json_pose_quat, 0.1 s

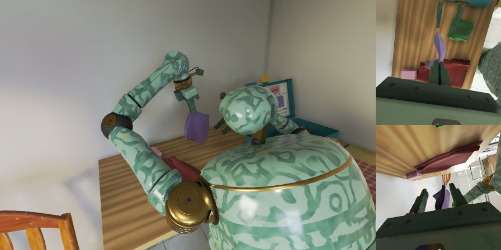R 524 -75 168, -4 87 -49, -100 -5 -1, 53. L 508 64 294, 17 -30 -94, -99 -4 -16, 3. Base. Camera -156 337 544, 86 -32 -40, -37 -92 -8
{"right": {"position": [0.524, -0.075, 0.168], "rotation": [0.352, -0.627, 0.593, 0.362], "gripper": 0.053}, "left": {"position": [0.508, 0.064, 0.294], "rotation": [0.050, 0.703, -0.690, 0.168], "gripper": 0.003}, "base": [0.000, 0.000, 0.000]}

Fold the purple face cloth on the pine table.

{"right": {"position": [0.525, -0.076, 0.168]}, "left": {"position": [0.514, 0.061, 0.285], "rotation": [0.053, 0.704, -0.690, 0.159], "gripper": 0.000}}
